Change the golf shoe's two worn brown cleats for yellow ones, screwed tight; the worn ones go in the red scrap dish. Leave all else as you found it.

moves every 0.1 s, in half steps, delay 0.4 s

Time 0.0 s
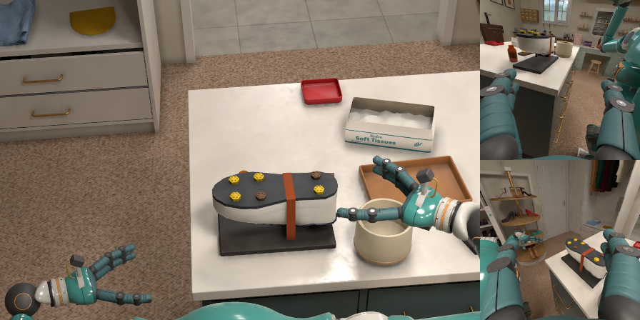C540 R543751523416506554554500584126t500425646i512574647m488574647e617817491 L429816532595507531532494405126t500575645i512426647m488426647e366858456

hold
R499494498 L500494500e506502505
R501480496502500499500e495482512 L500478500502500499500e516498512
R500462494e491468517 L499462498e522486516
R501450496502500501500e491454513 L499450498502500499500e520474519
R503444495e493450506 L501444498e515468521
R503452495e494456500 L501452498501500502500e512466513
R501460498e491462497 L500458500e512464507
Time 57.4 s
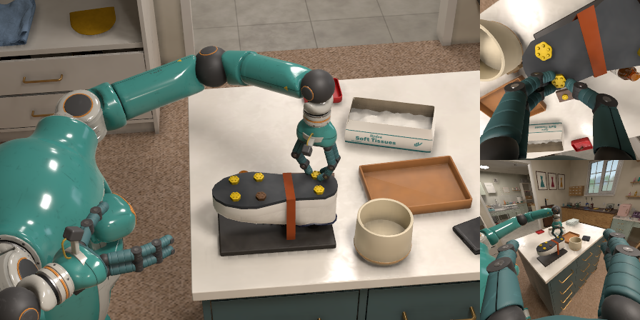C540 R443729481563507577577499436126t500425646i512574647m488574647e403797417 L527802593500600500411500545014t500516645i512485647m488486646e471759640

L498500499500470500500t500501500i500498500m500498500
L498500499500448500500t500503500i500497500m500497500
L500500497500424500500t500504499i500496499m500496499e500492500
L500500497500404500500
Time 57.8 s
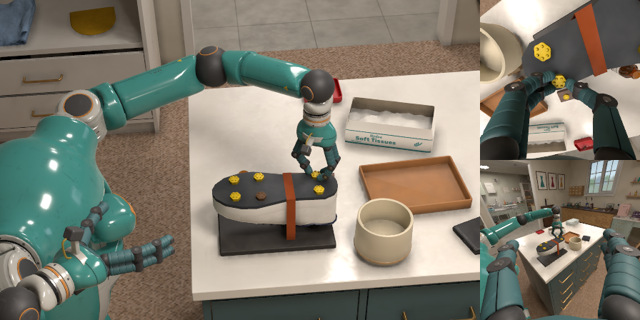C540 R443729481563507577577499436126t500425646i512574647m488574647e403797417 L527802593500600500410500544014t500517645i512485647m488486647e471759640

L498500499499396502500t500501500m500498500
L500500500499396502500
L502500501500396500500
L501500498500396500500i500498500m500499500
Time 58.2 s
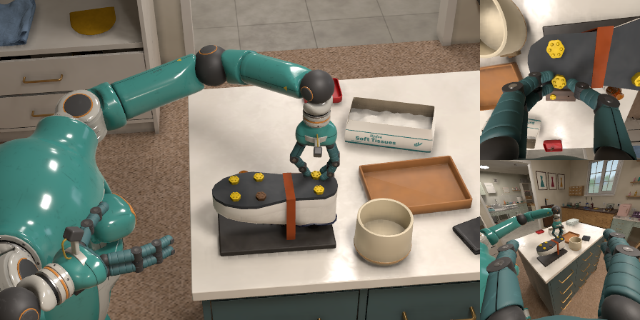C540 R443729481563507577577499436126t500425646i512574647m488574647e403797417 L527802592500600500400500500021t500520645i512482647m488482646e471758640

L501500498500396500500t500501500i500499500
L501500498500396500500
L503500500500396500500m500499500
L503500500500396500500
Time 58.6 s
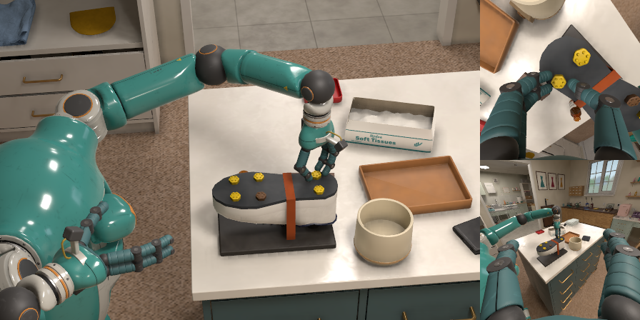C540 R443729481563506577577499436126t500425646i512574647m488574647e403797417 L527802592500600500429500430023t500521645i512480647m488481647e471757640

L502500501500396500500
L502500501500396500500
L502500501500396500500
L502500501499402502500
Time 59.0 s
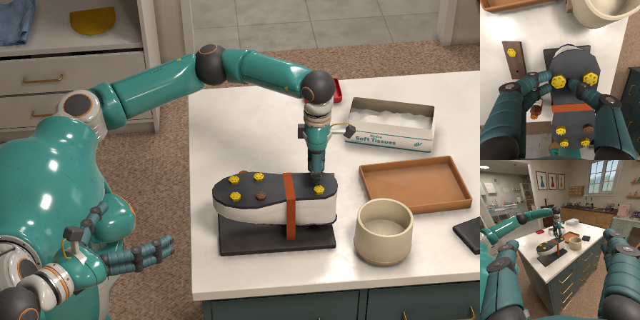C540 R443729481563506577577499436126t500425646i512574647m488574647e403797417 L527802592500600500500500400025t500521645i512479647m488480647e471757640

L500500500499438502500e497492500
L500500500500478500500
hold
hold
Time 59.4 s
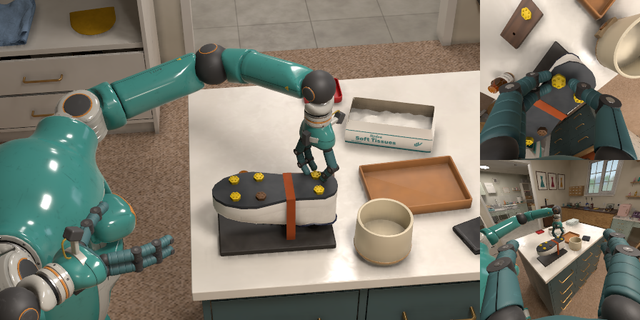C540 R443729481563506577577499436126t500425646i512574647m488574647e403797417 L528802592500600500570500429025t500522645i512479647m488479647e471756639

L500502500500502500500t500497500i500504500m500504500
L500500500500504500500t500496500i500505500m500505500
L500500500500508500500t500496500i500505500m500505500
L500500500500516500500t500496500i500505500m500505500
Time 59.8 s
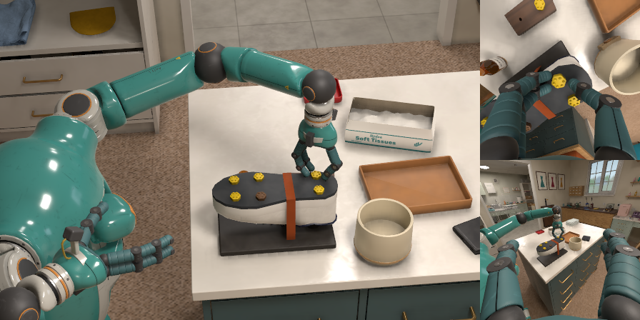C540 R443729481563506577577499436126t500425646i512574647m488574647e403797417 L528802592500600500582500443025t500522645i512479647m488479647e471755639

L500500500500534500500t500496500i500501500m500505500
L500500500500554500500t500497499i500503499m500503499
L498502499500578500500t500489495i500510496m500508496
L498504499500596500500t500483492i500515494m500513494
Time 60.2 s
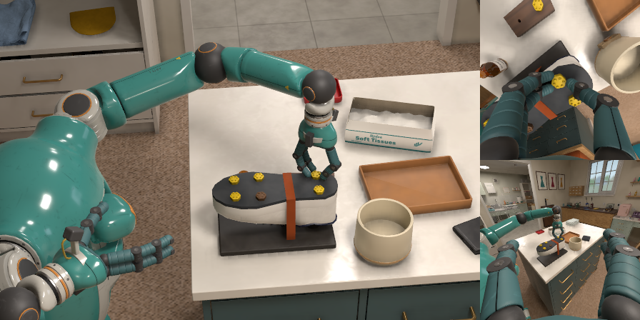C540 R443729481563506577577499436126t500425646i512574647m488574647e403797417 L528802592500600500579500439018t500518645i512483647m488483647e471755639

L498504499500606500500t500486494i500512496m500510496
L498506499500606500500t500486494i500512496m500511496
L497508500500590500500t500485494m500512496
L497508500500572500500t500483493i500514495m500514495
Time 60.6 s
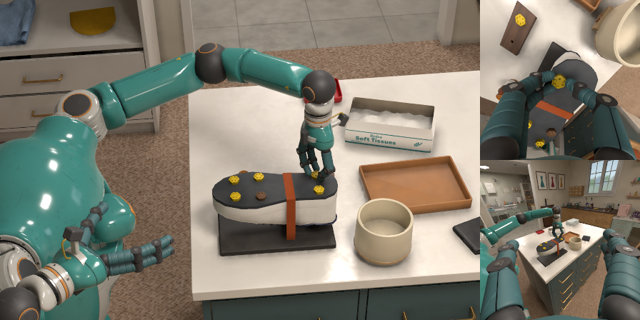C540 R443729481563506577577499436126t500425646i512574647m488574647e403797417 L528802592500600500542500409014t500516645i512485646m488485646e471756639

L500508500500558500500t500481491i500516494m500515494
L500508500500552500500
L500508500500546500500
L500508500500542500500
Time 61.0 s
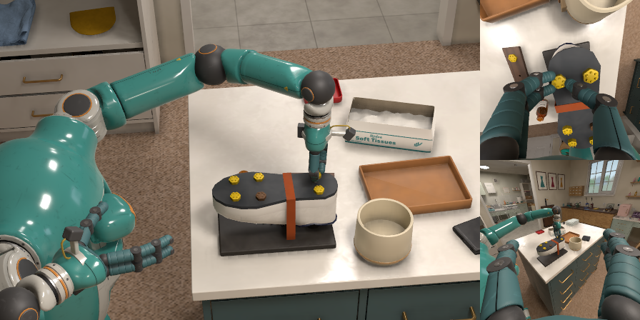C540 R443729481563506577577499436126t500425646i512574647m488574647e403797417 L527802592500600500473500404013t500516645i512485646m488486646e471757640

L500508500500536500500
L500508500500532500500
L500508500500524503500
L500508500500516503500
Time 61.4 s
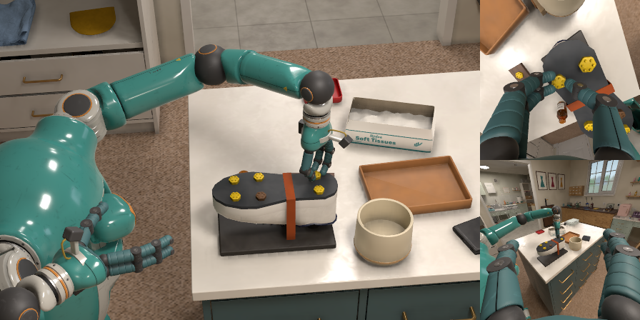C540 R443729481563506577577499436126t500425646i512574647m488574647e403797417 L527802592501600500439500420013t500515644i512485646m488486646e471757640

L500508500500512500500
L500508500500512500500
L500508500500512500500
L501508498502510501500
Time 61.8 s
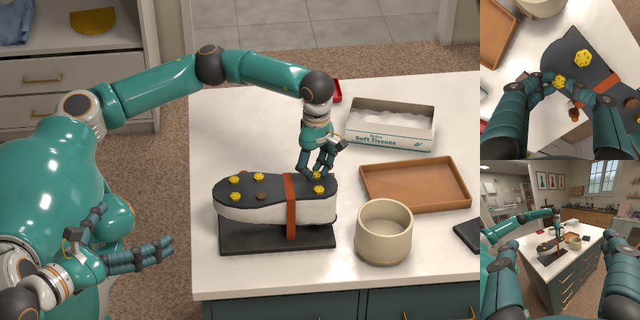C540 R443729481563506577577499436126t500425646i512574647m488574647e403797417 L527802592500600500424500434013t500515644i512485646m488487646e471758640

L501508498500510503500
L501508498499512502500
L501508498500512500500
L501508498500512500500
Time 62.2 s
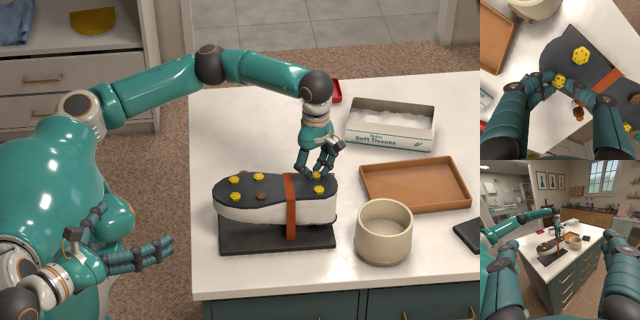C540 R443729481563506577577499436126t500425646i512574647m488574647e403797417 L527802593501600500419501441012t500515644i512485646m488487646e471758640

L500508497502512501500m500511495
L500508497502512501500
L501508498500512500500
L502508497499512502500
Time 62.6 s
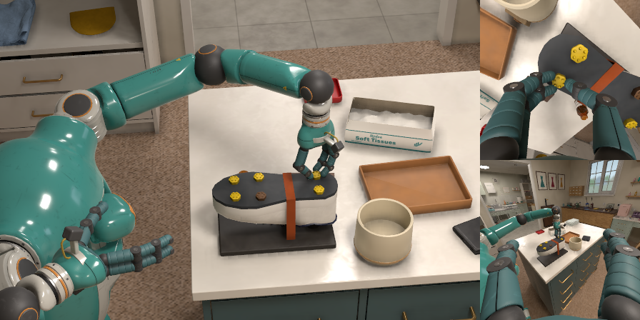C540 R443729481563506577577499436126t500425646i512574647m488574647e403797417 L527802593501600500415500447012t500515644i512485646m488488646e471758640

L502508497499512502500
L501500498500496500500i500518493
hold
hold
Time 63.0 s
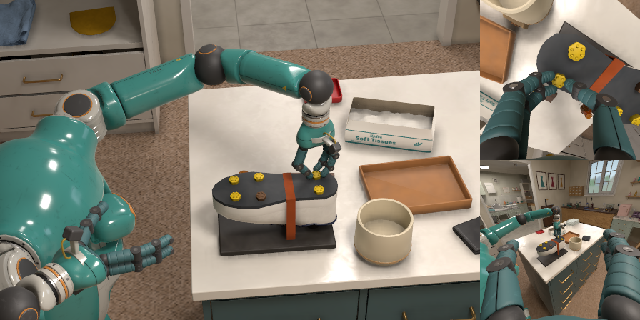C540 R443729481563506577577499436126t500425646i512574647m488574647e403797417 L527802593501600500411501454012t500515644i512484646m488489645e471758641

hold
hold
L501500498t500489496i500510497m500506498
L501496498t500499500i500501500m500501500
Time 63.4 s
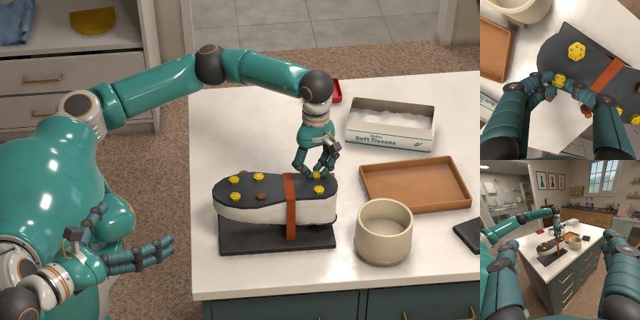C540 R443729481563506577577499436126t500425646i512574647m488574647e403797417 L527802593500600500412500453012t500515644i512484646m488489645e471758641

L495482496501504498500t500501500i500499500m500499500
L486466492500514497500t500503500i500498500m500497500
L465458480499544492500t500505500i500497500m500496500
L444462471502576488500t500507500i500493500m500491500
L435474469504590488500t500506501m500491501
L437486467506594492500t500505501
L438496469507596501500m500496501
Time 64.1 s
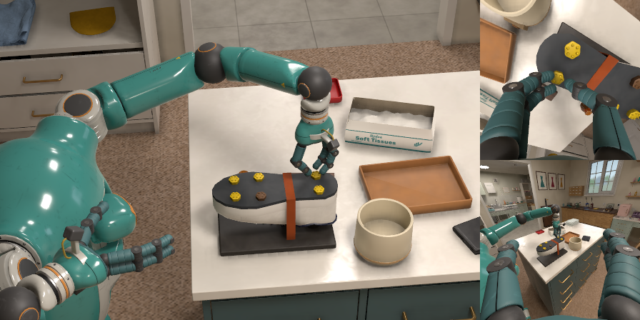C540 R443729481563506577577499436126t500425646i512574647m488574647e403797417 L525798592501600500409501458014t500516644i512483647m488487646e470756641

L438502466507596508500m500498500
L436510465506590512500
L438518466506580512500m500499500
L456524478503552510500
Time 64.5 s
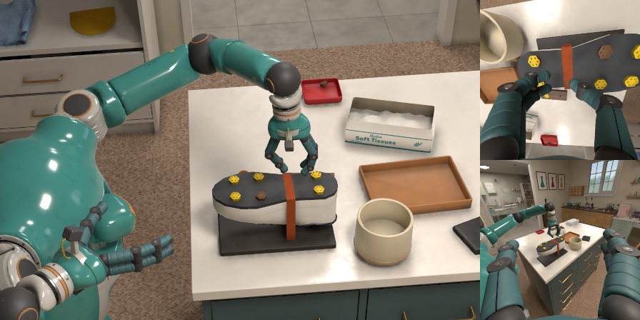C540 R443729481563506577577499437126t500425646i512574647m488574647e403797417 L513792586510600499402510520028t500523645i512477647m488479646e467754646

L477526490501522506500
L492518497500506503500
hold
hold
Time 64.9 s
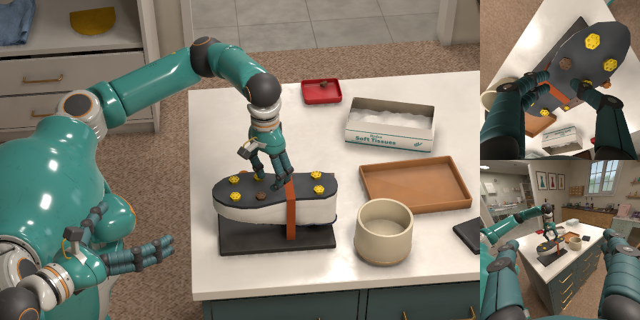C540 R443729481563506577577499436126t500425646i512574647m488574647e403797417 L498794578503600499436502577031t500524645i512476647m488477647e468755645

hold
L500504500
L499508502
L498510503
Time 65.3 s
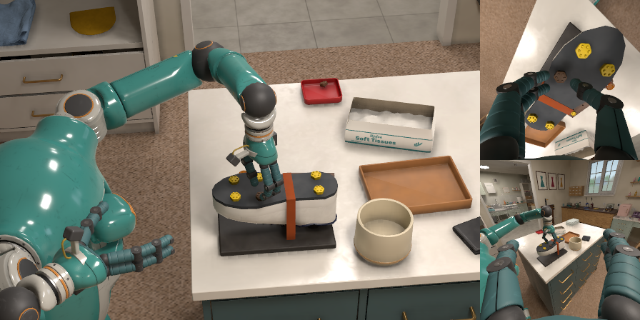C540 R443729481563506577577499436126t500425646i512574647m488574647e403797417 L495797577500600500444500583031t500524645i512476647m488477647e469757644

L500510503
L500512500
L500512500
L500510500
L500508500
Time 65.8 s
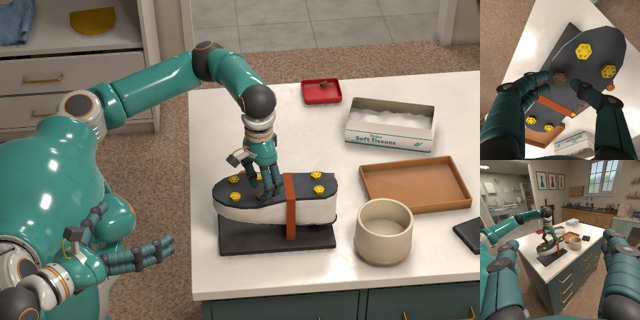C540 R443729481563506577577499436126t500425646i512574647m488574647e403797417 L495798577500600500444500583031t500524645i512476647m488477647e469758645

L500510500
L500512500
L500512500
L500500500t500501500
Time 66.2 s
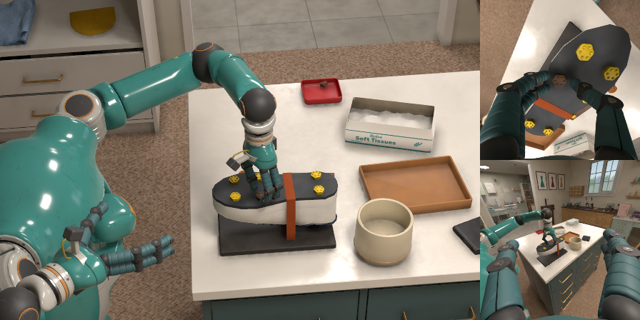C540 R443729481563506577577499436126t500425646i512574647m488574647e403797417 L495801577500600500444500583031t500524645i512476647m488477647e469759645

Lm500499500
hold
hold
hold
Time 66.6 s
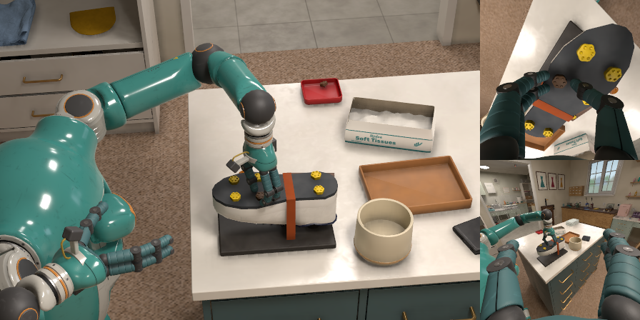C540 R443729481563506577577499436126t500425646i512574647m488574647e403797417 L495802577500600500444500583031t500524645i512476647m488477646e469760645

hold
Lt500495500i500505500m500504500
hold
Li500501500m500505500
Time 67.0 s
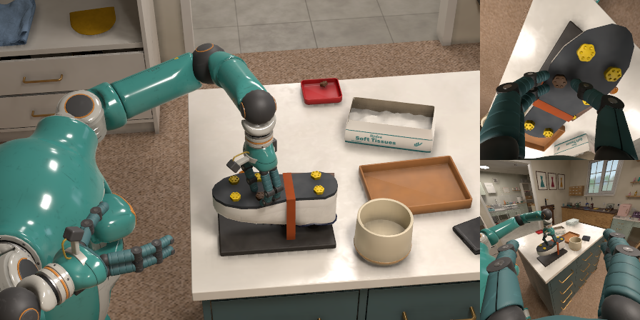C540 R443729481563506577577499436126t500425646i512574647m488574647e403797417 L495802577500600500444500583032t500525645i512476647m488476646e469760645

L499500502t500495500m500505500
Lt500496500m500504500
Lt500496500m500504500
Lt500501500m500505500
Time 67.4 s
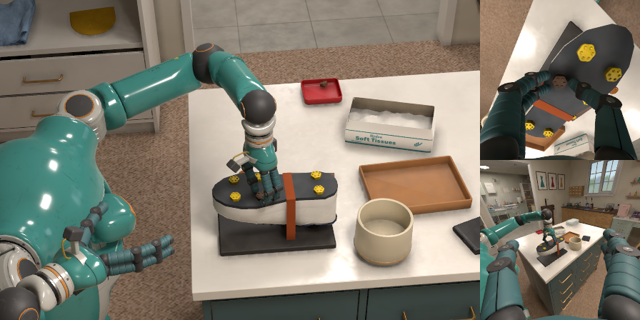C540 R443729481563506577577499436126t500425646i512574647m488574647e403797417 L495802577500600500444500583026t500521645i512477647m488479646e469760645

Lt500501500
Lt500499500i500502499m500500499
Lt500491497i500507498m500505498
Lt500487495i500510497m500508497
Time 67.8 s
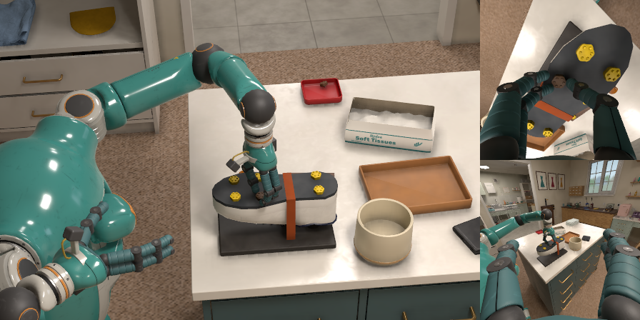C540 R443729481563506577577499436126t500425646i512574647m488574647e403797417 L495802577500600500444500583021t500518646i512476647m488484647e469760646

Lt500490497i500507498m500507498
Lt500491497i500505499m500508498
L501500498t500490496i500504499m500510497
L501502498t500487495i500506499m500511496
L501506498500498500500t500485494i500507498m500512495
L501508498500494500500t500483492i500508497m500514494
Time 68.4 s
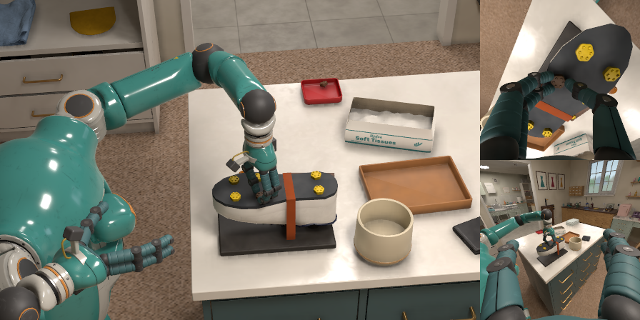C540 R443729481563506577577499436126t500425646i512574647m488574647e403797417 L495802578500600500444500583014t500516645i512484645m488485646e469760646

L501508498500488500500t500481492i500509497m500515494
L501508498500478500500
L501508498500470500500t500482492i500508497
L501508498500458500500
L501506498500448500500
L501506498500436500500
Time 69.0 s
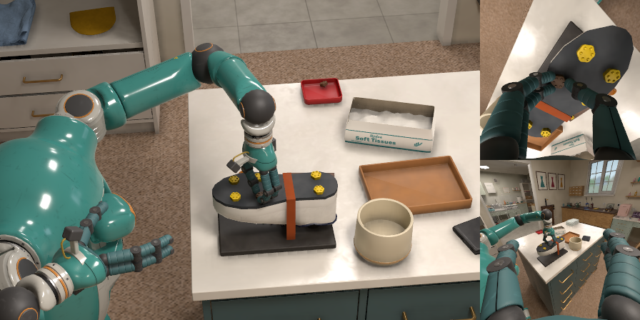C540 R443729481563506577577499436126t500425646i512574647m488574647e403797417 L495802578500600500440500580013t500515645i512485645m488486646e469760646

L501504498500424500500
L500504497500410500500
L501502496500398500500
L502500497500392500500e497486500
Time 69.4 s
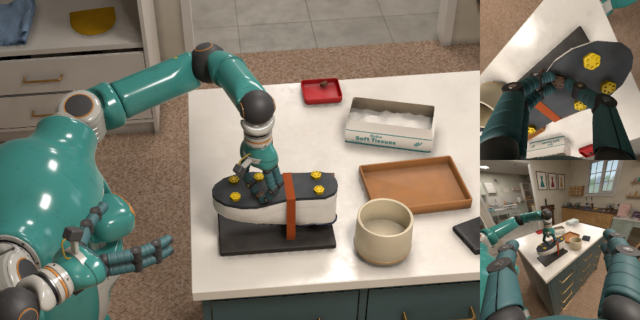C540 R443729481563507577577499436126t500425646i512574647m488574647e403797417 L495802577500600500420500560013t500515645i512485645m488486646e469759646

L502500497500390500500
L502498497498390499500
L502500497498392499500
L504500498500392500500
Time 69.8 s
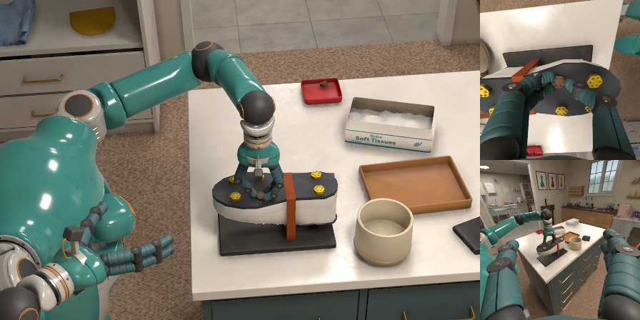C540 R443729481563506577577499436126t500425646i512574647m488574647e403797417 L495802577500600500400500500013t500515645i512485645m488486646e469758645

L504500498500392500500
L503500500500390500500
L503500500500390500500e497484500
L504500501500392500500
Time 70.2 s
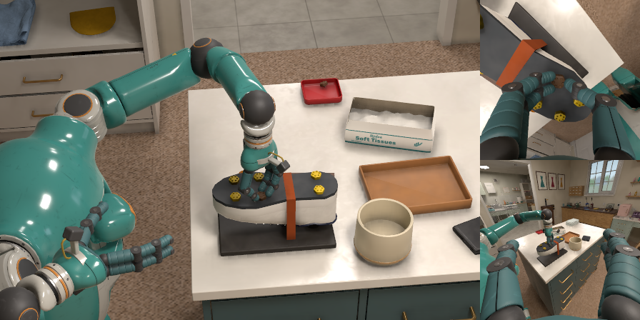C540 R443729481563506577577499436126t500425646i512574647m488574647e403797417 L495802577500600500432500427013t500515645i512485645m488485646e468756645

L504500501500392500500
L502500501500392500500
L502500501500392500500
L502500501500392500500
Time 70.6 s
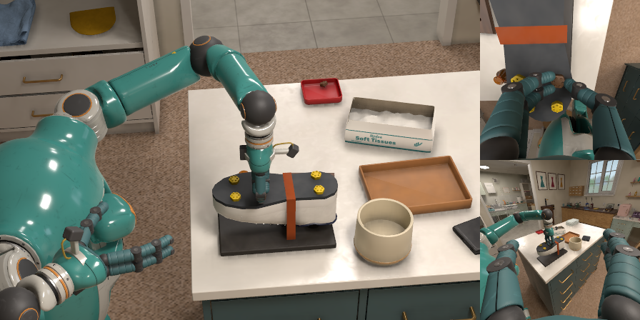C540 R443729481563506577577499436126t500425646i512574647m488574647e403797417 L495802576500600500507500400013t500515645i512485645m488485646e468754645

L502500501500392500500e494484501
L502500501500392500500t500486494i500507497m500514494
L500500503500392500500t500489496i500504499m500511496
L499500502499392502500i500505498
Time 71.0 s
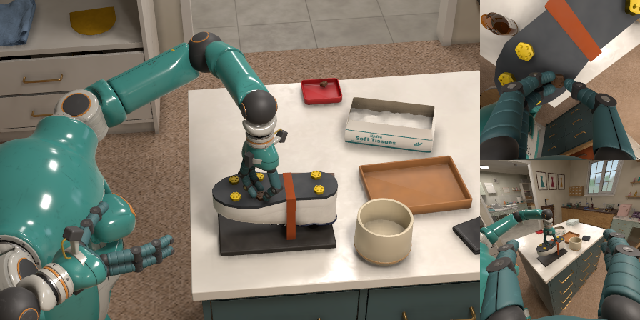C540 R443729481563506577577499436126t500425646i512574647m488574647e403797417 L496801577500600500577500436013t500515645i512485645m488485646e467752645

L499500502500392500500
L500500500500392500500
L500500500500392500500t500488495m500512495
L498500499499392502500e494482501
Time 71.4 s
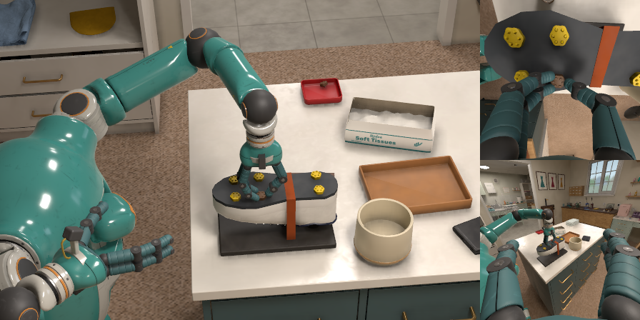C540 R443729481563506577577499436126t500425646i512574647m488574647e403797417 L496801577500600500599500512013t500515645i512484645m488485646e466749646

L498500499499392502500t500486493i500507497m500514494
L498500499500416500500t500484492i500509497m500515494
L501500498500460500500t500483492
Lt500482492i500510497m500516493
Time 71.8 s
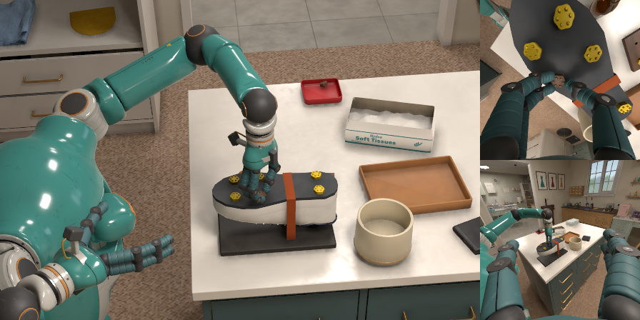C540 R443729481563506577577499436126t500425646i512574647m488574647e403797417 L496801578500600500559500581013t500515645i512484645m488485646e466747646

L501500498
hold
Lt500491496i500505498m500508497
L501500498500506500500t500500499i500500499m500500501
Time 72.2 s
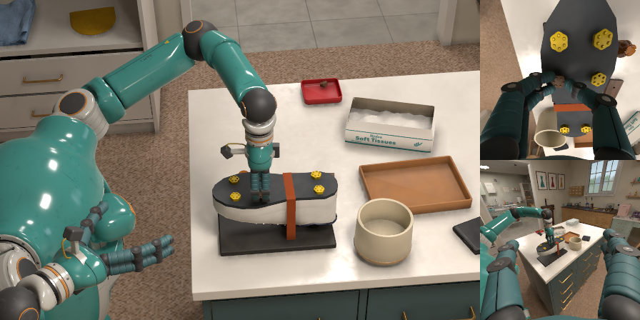C540 R443729481563506577577499436126t500425646i512574647m488574647e403797417 L495801578500600500505500600013t500515645i512485645m488486646e465744646

L501500498500520500500t500502500i500498500m500498500
L501500498498540499500t500502500i500497500m500497500
L501500498498566499500t500502500i500497500
L503502500501590498500
L501502498501604498500i500501500
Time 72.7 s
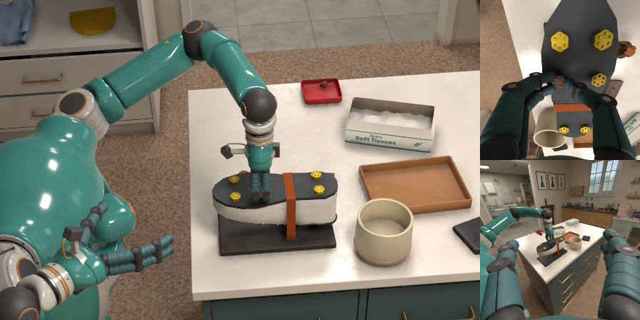C540 R443729481563506577577499436126t500425646i512574647m488574647e403797417 L495801578499600500506500600014t500516645i512485645m488485646e465744646

L501500498500608500500t500501500i500501501m500497500
L501500498502610501500t500501500i500500501
L501500498500608500500t500502500e504506498
L501502498500608500500t500501500
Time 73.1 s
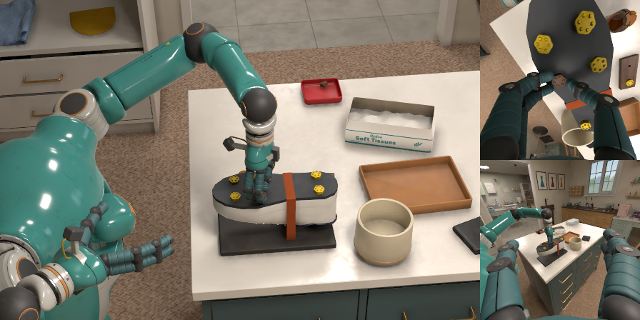C540 R443729481563506577577499436126t500425646i512574647m488574647e403797417 L496801577500600500551500586019t500519645i512482645m488483646e465746646

L500500500501608498500
L498500499501610498500
L497500498500610500500
L498502499500610500500t500501500i500499500
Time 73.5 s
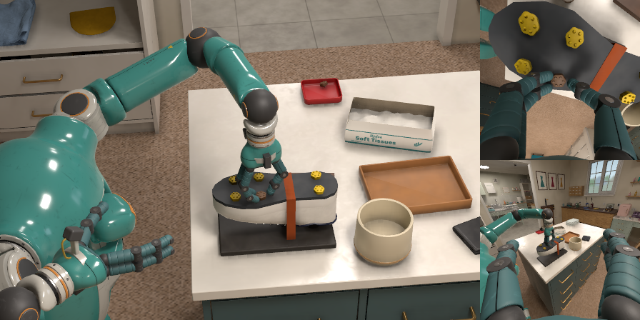C540 R443729481563507577577499436126t500425646i512574647m488574647e403797417 L496801577500600500598501522022t500520645i512481646m488480646e466749646

L500500500500608500500
L498500499500608500500t500501501i500498501e501504498
L498500499500608500500
L498500499500610500500m500499500
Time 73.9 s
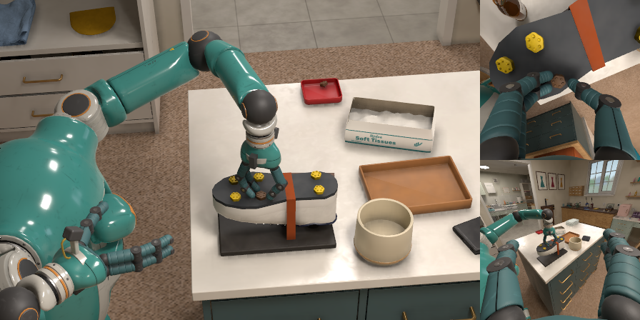C540 R443729481563506577577499436126t500425646i512574647m488574647e403797417 L496801577500600500582500443023t500521645i512481646m488480646e467751645

L497502500500610500500
L497500500500608500500
L499500502500610500500
L499500502500610500500
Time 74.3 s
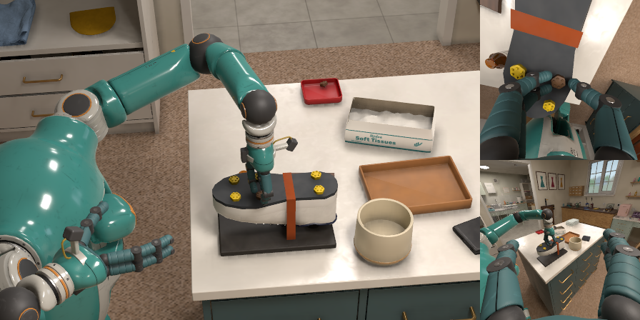C540 R443729481563506577577499436126t500425646i512574647m488574647e403797417 L496801577500600500515500401025t500522646i512480646m488480646e468753645

L499502502500610500500e499504502
L499502502500608500500
L499500502500608500500
L499502502500608500500
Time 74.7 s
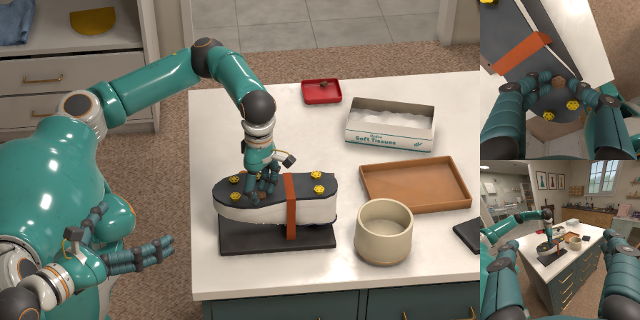C540 R443729481563506577577499436126t500425646i512574647m488574647e403797417 L495801577500600500438500422026t500522646i512479647m488479646e468756645

L502500501500608500500
L502500501500610500500
L502500501500610500500
L502500501500584500500
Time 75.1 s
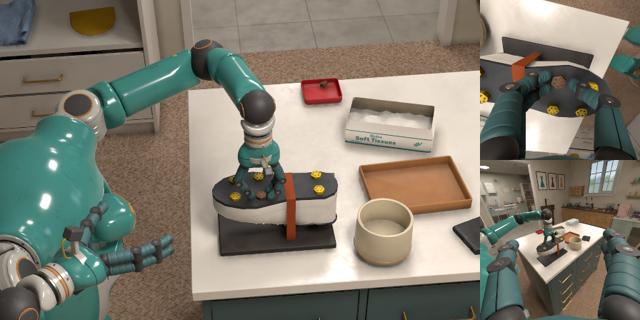C540 R443729481563506577577499436126t500425646i512574647m488574647e403797417 L495802577500600500400500493026t500522646i512479647m488479646e468758645

L500500500500540500500
L500500500500510500500
L500500500500502500500
hold
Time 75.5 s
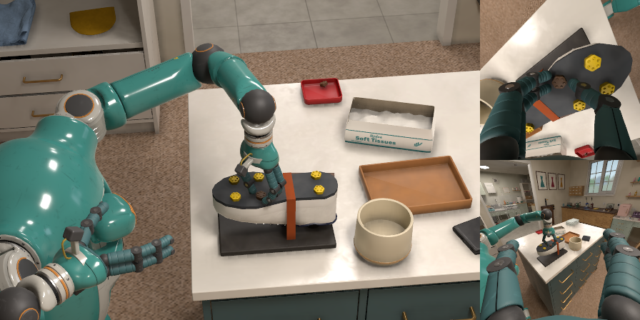C540 R443729481563506577577499436126t500425646i512574647m488574647e403797417 L495802577500600500427500568026t500522646i512479647m488479646e469760645

hold
L500500500500496500500t500494500i500505500m500504500
L500500500500494500500
L500500500500490500500t500494500i500505500m500504500
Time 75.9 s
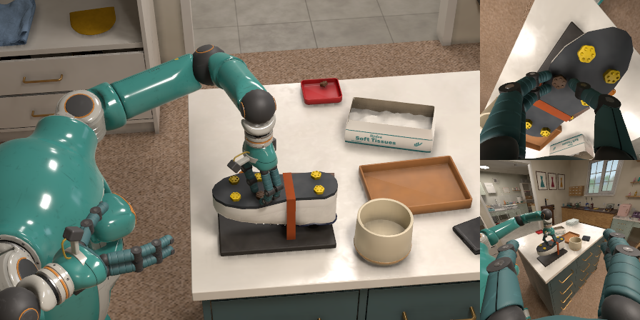C540 R443729481563506577577499436126t500425646i512574647m488574647e403797417 L495802577500600500441500580026t500522646i512479647m488479646e469761645

L500500500500484500500t500499500i500505500m500505500
L500500500500464500500i500506500e499490502
L498500499500440500500t500500499i500500499m500505500
L498500499500414500500t500493498i500502499m500501499
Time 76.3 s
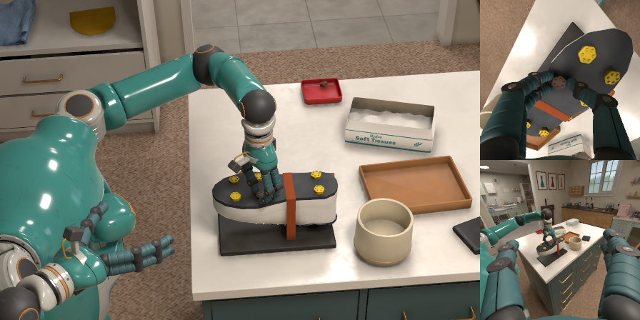C540 R443729481563506577577499436126t500425646i512574647m488574647e403797417 L495802577500600500438500578018t500518646i512483647m488482646e469761645

L498500499500396500500t500489496i500504498m500504498
L498498499500386500500i500506498
L500498497500382500500m500506498
L501498498500382500500t500490496i500508497m500507497e497484500
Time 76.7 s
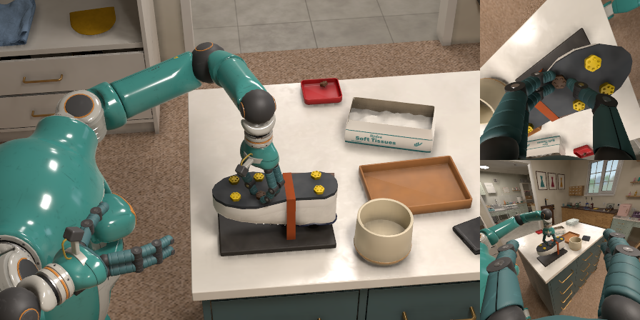C540 R443729481563506577577499436126t500425646i512574647m488574647e403797417 L495802577500600500415500552017t500518646i512485647m488484647e469759645

L501498498500384500500t500489496m500508497
L501498498500384500500i500509497
L501498498500384500500
L503498500500384500500
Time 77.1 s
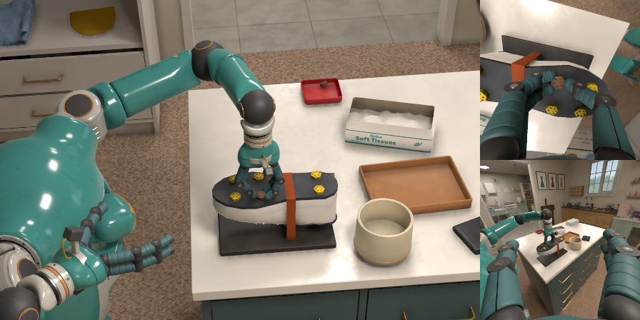C540 R443729481563506577577499436126t500425646i512574647m488574647e403797417 L495802577500600500405500470015t500516646i512485647m488484647e468758645

L503498500500382500500
L503498500500382500500e497484500
L503498500500384500500
L502498501500384500500
